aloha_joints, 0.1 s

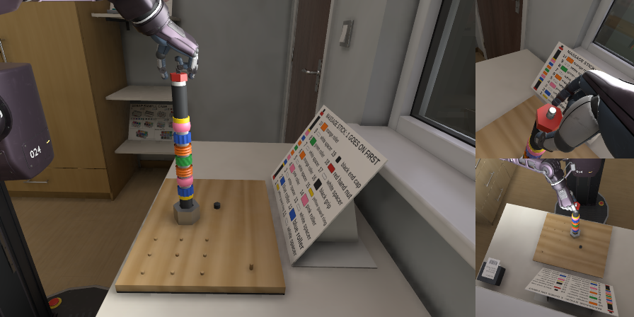R joints 140 45 -107 113 110 -57 66, 435 -36 388, -10 40 -91, 98 21 -1, 26, tips 13 12 104, 13 66 105, 6 36 62, -8 33 55, -18 33 50. Torso joints 537. Base. Camera 450 -653 472, 17 90 -41, 98 -17 2
[2.440, 0.781, -1.861, 1.974, 1.920, -0.987, 1.149, 0.33, 0.013, 0.012, 0.104, 0.013, 0.066, 0.105, 0.006, 0.036, 0.062, -0.008, 0.033, 0.055, -0.018, 0.033, 0.050, 0.537, 0.000, 0.000, 0.000]

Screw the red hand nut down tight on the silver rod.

[2.169, 0.768, -1.641, 1.723, 2.254, -1.113, 0.381, 0.31, 0.013, 0.015, 0.104, 0.013, 0.064, 0.105, 0.006, 0.036, 0.062, -0.008, 0.033, 0.055, -0.018, 0.033, 0.050, 0.537, 0.000, 0.000, 0.000]
